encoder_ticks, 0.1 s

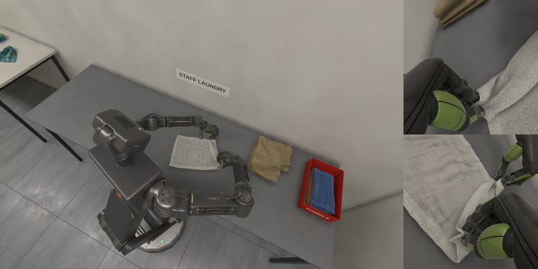R joints 80 47 -110 84 121 -35 -54, 499 -182 42, -4 3 -100, 35 94 1, 0, tips 15 46 124, 22 60 124, 4 55 127, -12 53 122, -28 54 109. L joints 53 10 -60 60 49 -48 -8, 612 -12 33, 10 0 -100, -68 73 -6, 0, tips 18 -34 125, 22 -50 126, 3 -48 126, -13 -47 121, -27 -49 110. Torso joints 464. Base. Camera -36 -420 1215, 43 34 -83, 70 -72 7
2955,2579,802,2999,3425,1652,1434,0,15,46,124,22,60,124,4,55,127,-12,53,122,-28,54,109,2655,2159,1367,2732,2607,1503,1957,0,18,-34,125,22,-50,126,3,-48,126,-13,-47,121,-27,-49,110,464,0,0,2048

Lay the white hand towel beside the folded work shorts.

2933,2573,814,2971,3438,1648,1368,0,19,75,107,21,48,119,5,42,121,-12,53,122,-28,55,109,2651,2163,1366,2744,2594,1509,1964,0,19,-71,108,19,-31,117,5,-37,120,-13,-47,122,-27,-50,110,464,0,0,2048
